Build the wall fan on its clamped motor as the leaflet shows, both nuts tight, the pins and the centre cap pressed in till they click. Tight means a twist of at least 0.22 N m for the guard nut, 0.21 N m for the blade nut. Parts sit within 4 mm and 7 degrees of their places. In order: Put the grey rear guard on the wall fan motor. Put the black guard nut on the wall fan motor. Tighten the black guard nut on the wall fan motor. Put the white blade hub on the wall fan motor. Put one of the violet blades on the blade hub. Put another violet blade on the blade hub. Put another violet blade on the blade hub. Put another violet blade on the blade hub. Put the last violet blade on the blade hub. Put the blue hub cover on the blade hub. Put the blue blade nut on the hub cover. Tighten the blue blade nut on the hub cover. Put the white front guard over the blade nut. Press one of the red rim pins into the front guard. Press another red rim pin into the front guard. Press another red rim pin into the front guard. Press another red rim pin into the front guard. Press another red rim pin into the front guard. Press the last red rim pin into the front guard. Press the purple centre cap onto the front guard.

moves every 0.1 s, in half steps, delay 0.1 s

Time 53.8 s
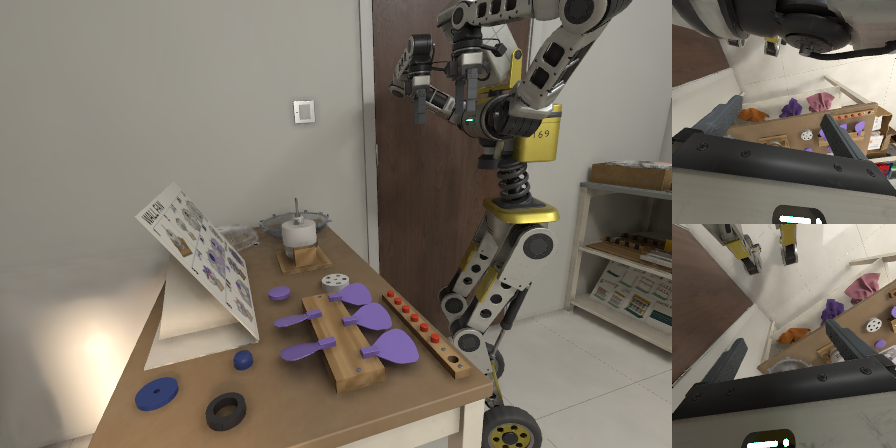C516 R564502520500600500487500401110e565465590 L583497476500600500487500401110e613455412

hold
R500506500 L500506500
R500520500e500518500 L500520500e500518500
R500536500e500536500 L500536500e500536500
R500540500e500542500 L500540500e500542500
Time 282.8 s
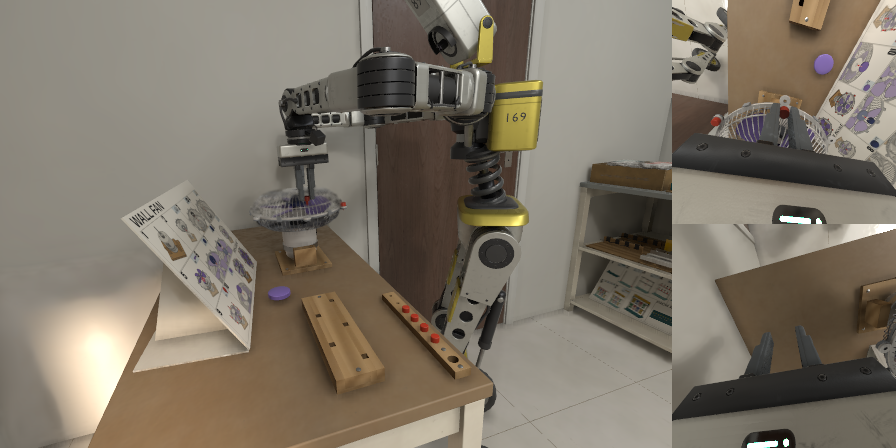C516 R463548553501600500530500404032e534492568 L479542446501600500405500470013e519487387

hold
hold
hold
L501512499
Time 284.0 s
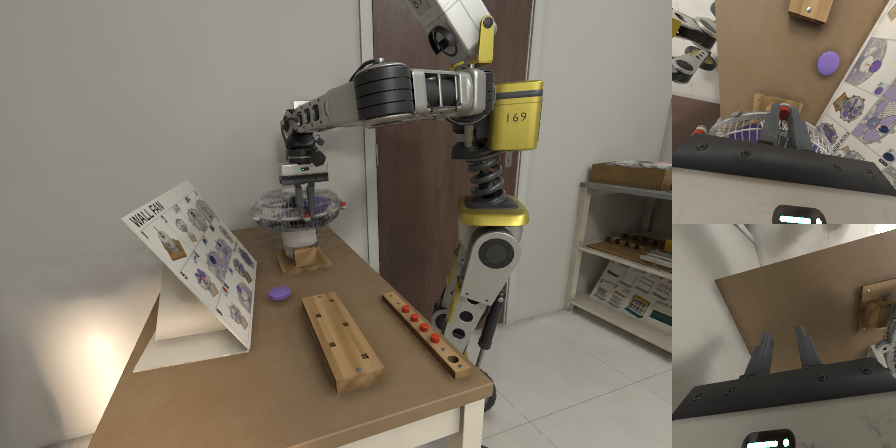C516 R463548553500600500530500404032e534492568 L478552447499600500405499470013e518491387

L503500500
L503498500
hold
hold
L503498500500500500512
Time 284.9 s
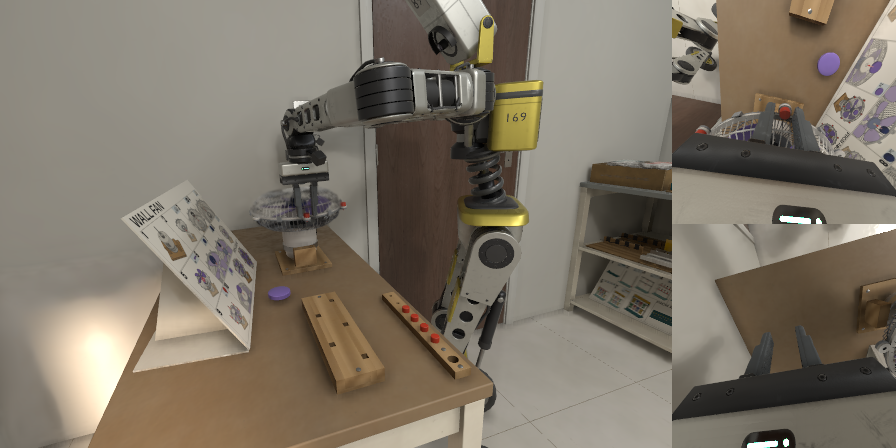C516 R463548553501600500530500404032e534492568 L478552447500600500405500470025e519490387

hold
L500474500
L503452497500496500500
L524470478500484500500
L544502457499470499500
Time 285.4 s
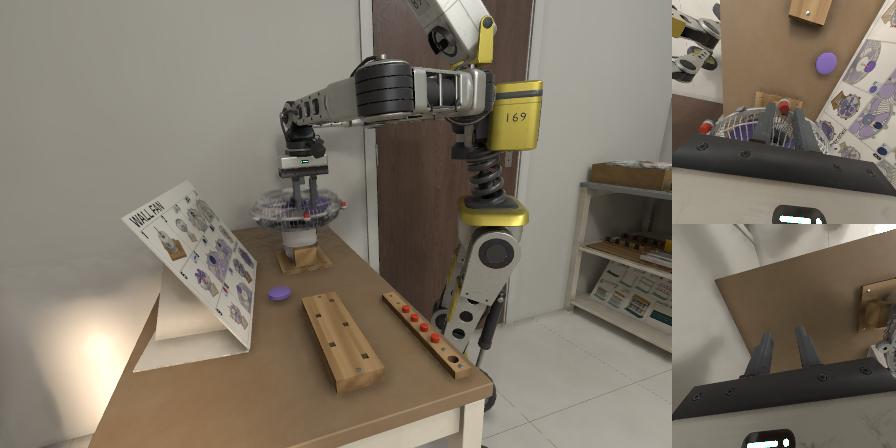C516 R463548553501600500530500404032e534492568 L479546446499600500405499468025e521489384

L557528444501464499500
L561544439501464499500
L564550436499464499500
L565550438500464500500
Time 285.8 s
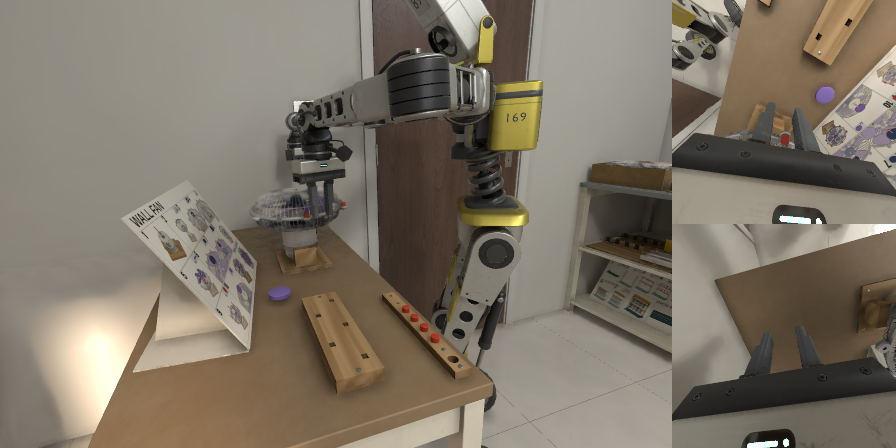C516 R463548553501600500530500404032e534492568 L490551435500600500416500446025e532490376

L564550439500464500500
L564550439500464500500
L562548438500464500500
Re501500499 L564548436499464499500e580488483
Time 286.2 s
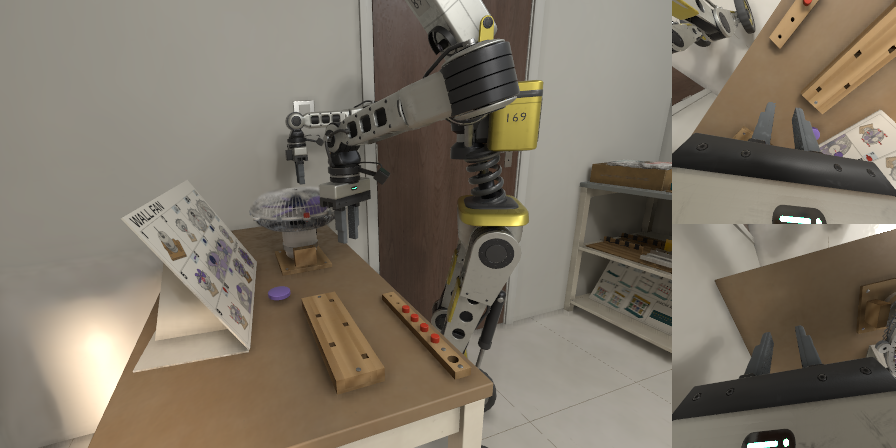C516 R463548553501600500530500404032e534492568 L506564419500600500437500423025e554488367

L565550438499464499500
L564550439500462500500
L565550438500462500500
L560548441500466500500
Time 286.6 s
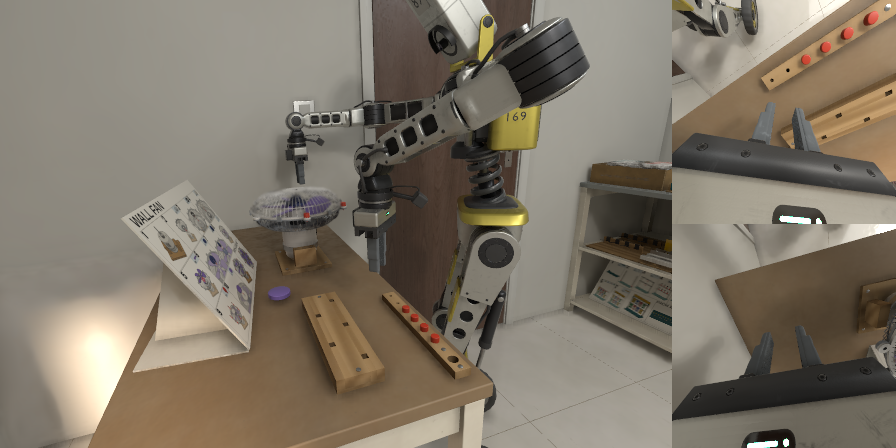C516 R463548553501600500530500404032e534492568 L518574407500600500458500409025e567486365

L544544454500476500500e534494502
L528538471500484500500e516504501
L512522487
hold
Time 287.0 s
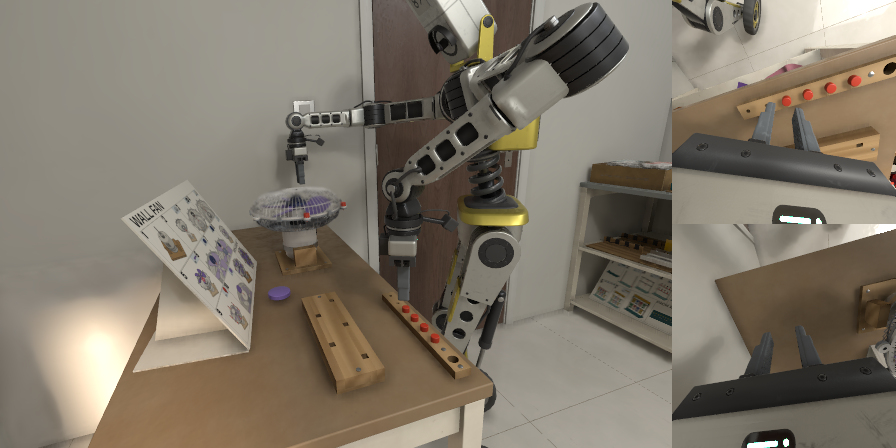C516 R463548553501600500530500404032e534492568 L529584396500600500478500402025e575484365

hold
hold
hold
L500516500
L499530501500498500500
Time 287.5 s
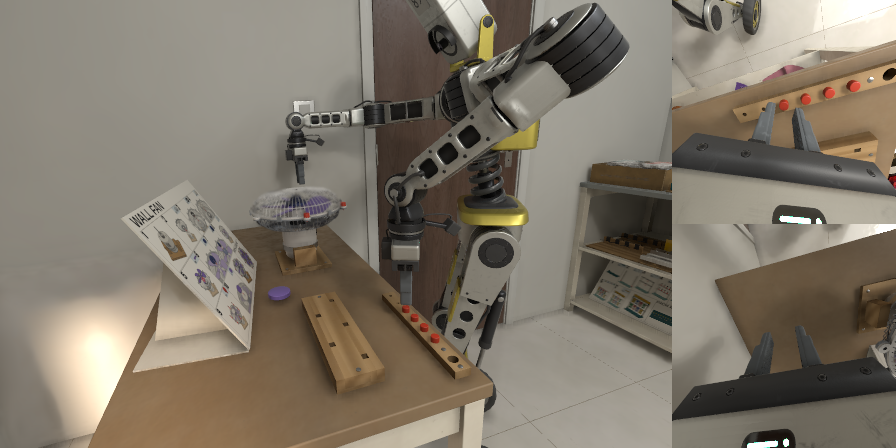C516 R463548553501600500530500404032e534492568 L529584396500600500478500403025e575484365

L500528500
L500520500
L501512499
L500504500
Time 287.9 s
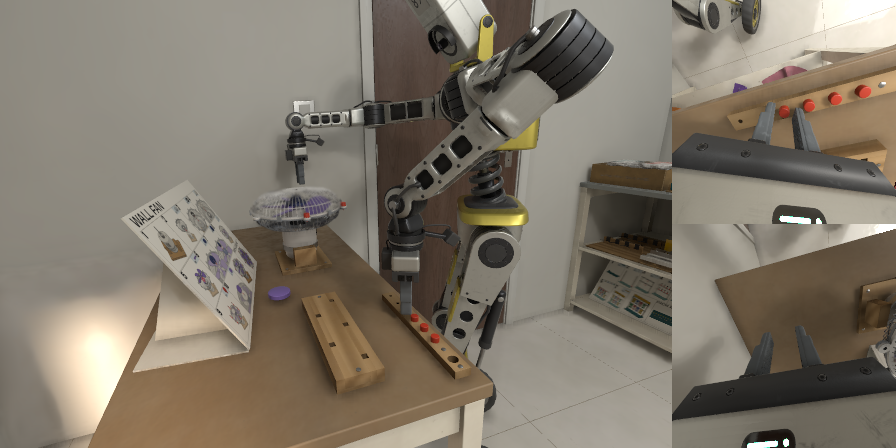C516 R463548553501600500530500404032e534492568 L529590396500600500478500402025e570485365

hold
L500498500500500500475
hold
L500500500
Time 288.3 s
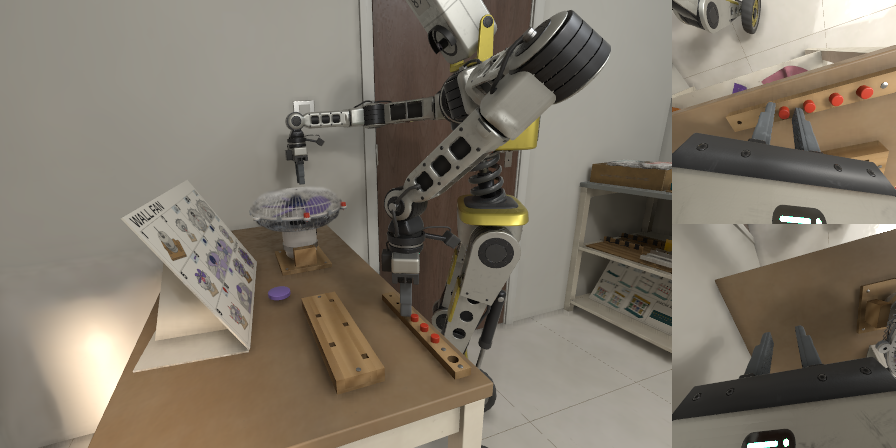C516 R463548553501600500530500404032e534492568 L529590396500600500478500402014e570485365

hold
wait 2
L500470500500496500500
L493442504500492500500
L468436522500484500500
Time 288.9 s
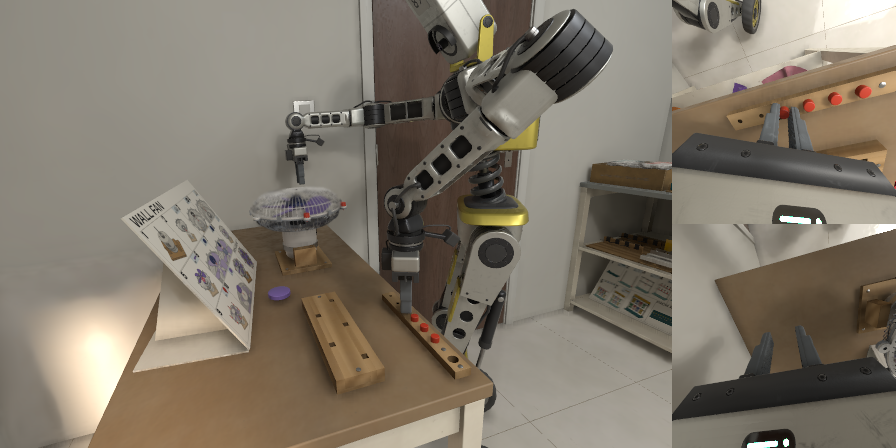C516 R463548553501600500530500404032e534492568 L529588396500600500480500402013e572484365

L439442541500476500500
L422448553501472499500e442526500
L419452555500472500500e428528503
L418452554500472500500
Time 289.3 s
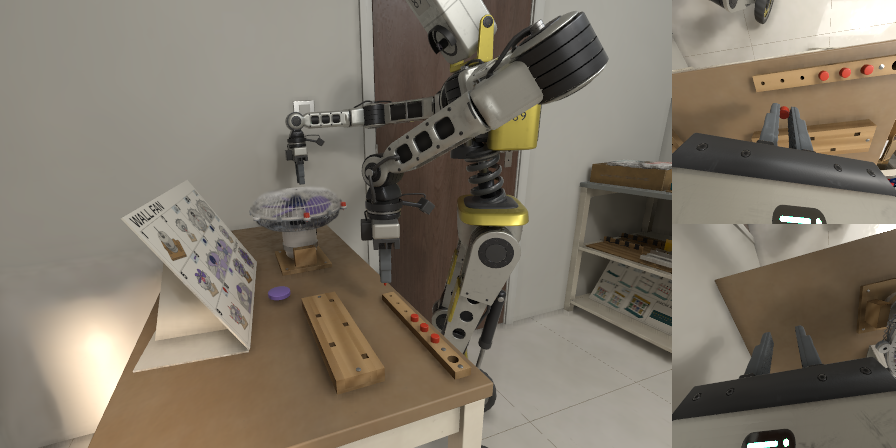C516 R463548553501600500530500404032e534493568 L517575404500600500496500400013e568486365

L416452556500472500500
L418454557500472500500
L419454555500472500500
L419454555500474500500
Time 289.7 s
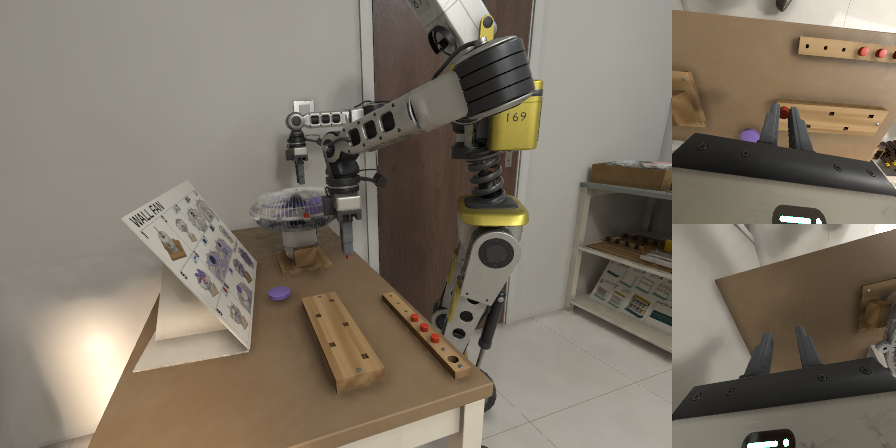C516 R463548553500600500530500404032e534493568 L499564417500600500518500402013e549490368

L419454555500474500500
L418452554499472501500e419492544
L418454554499472501500e422488550
L419454555501472501500e429486557
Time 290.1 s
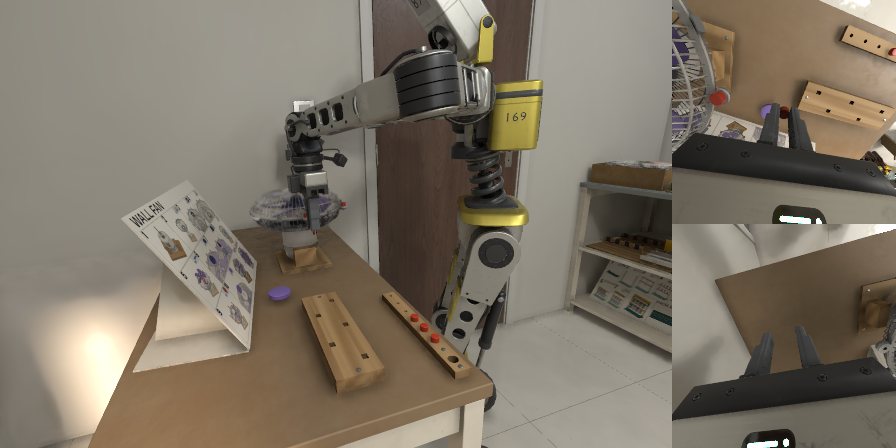C516 R463548553500600500530500404032e534492568 L481553429501600500538499408013e530489377

L419454555501472501500e435482559
L416458556499474501500
L415468557499474501500
L414482558501472501500
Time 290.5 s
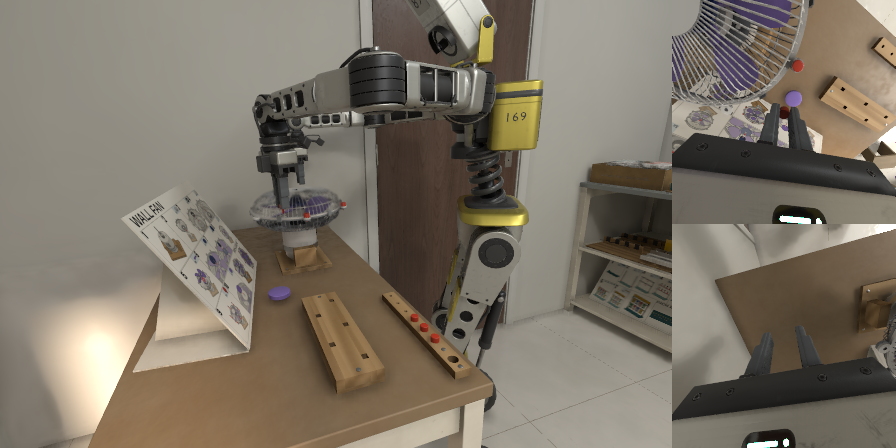C516 R463548553500600500530500404032e534493568 L461542443501600500559499419013e511485396

L416496556501474501500
L443518539499480501500
L471534519499486501500
L489526503
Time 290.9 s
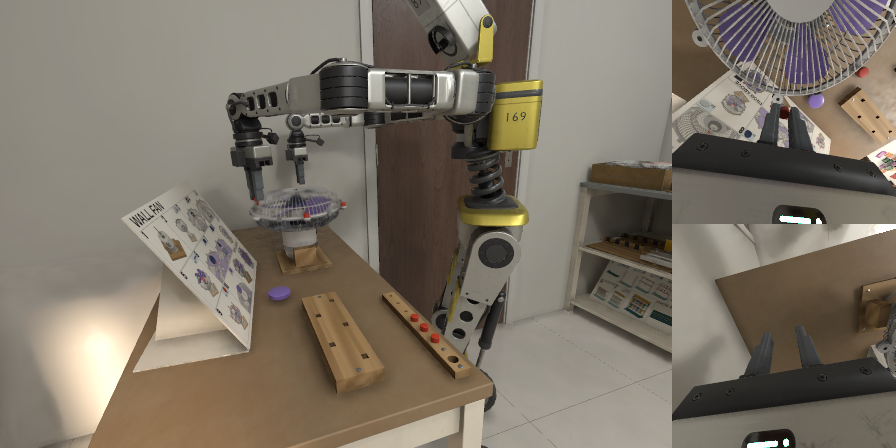C516 R463548553501600500530500404032e534493568 L447542454501600500572499430013e503486409

L497510500
hold
hold
L500514497
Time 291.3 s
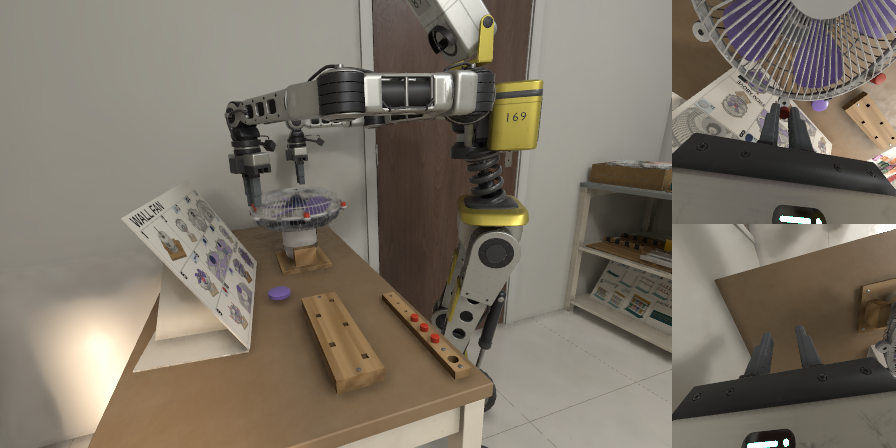C516 R463548553501600500530500404032e534493568 L445546454500600500574500432013e503488411

L500526497499500501500
L501526499
L501524501
L500522500
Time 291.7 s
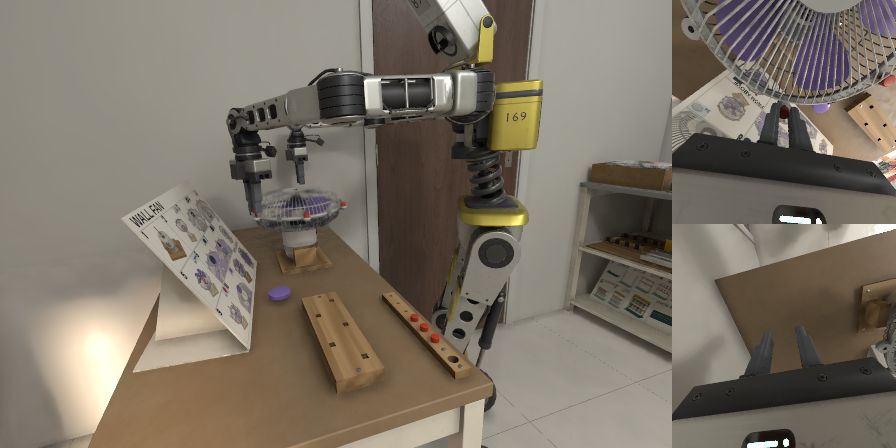C516 R463548553501600500530500404032e534493568 L445550454500600500574500432013e503490411

L500526500e497502503
L500528500
hold
L498518496
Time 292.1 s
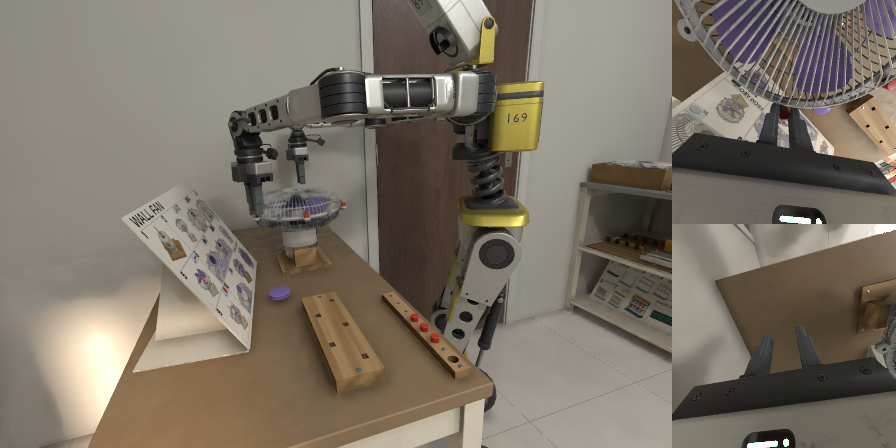C516 R464548553500600500530500404032e534493568 L445551454499600500574500433014e503489411

L498512496
hold
hold
L497520497
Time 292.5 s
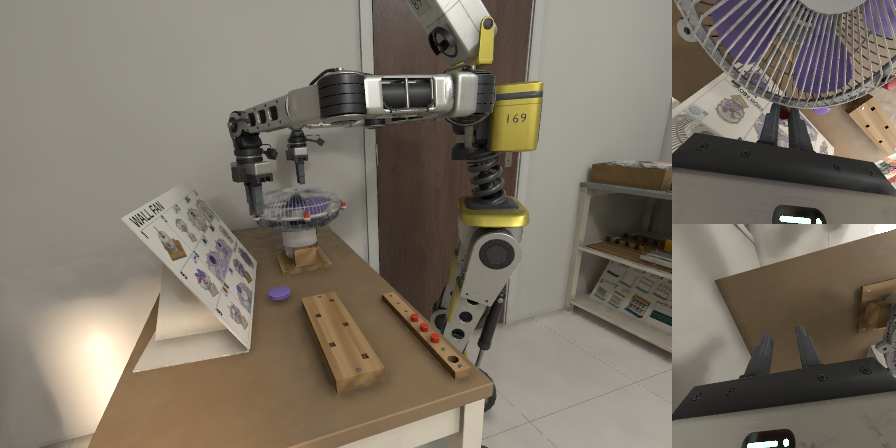C516 R464548553500600500529500404032e534493568 L445551454500600500574500432013e503489411

L497530497
hold
L498528496
L498518496
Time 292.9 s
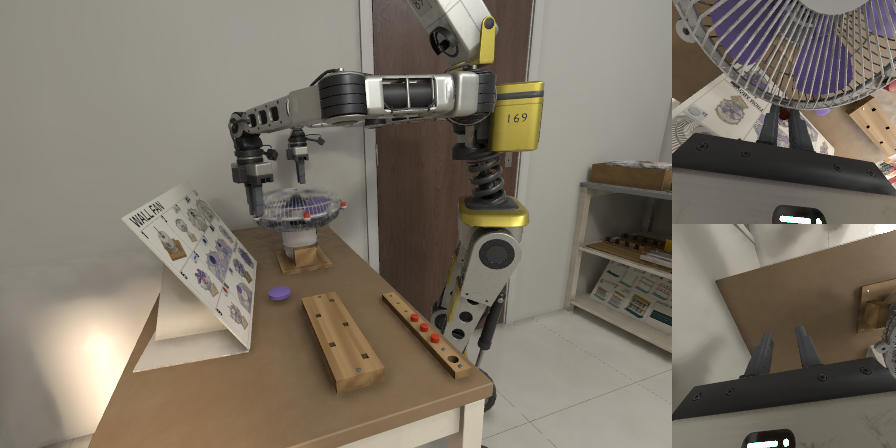C516 R464548553500600500530500404032e534493568 L446551454500600500574500432014e503489411

L497510494
L497508494
hold
hold
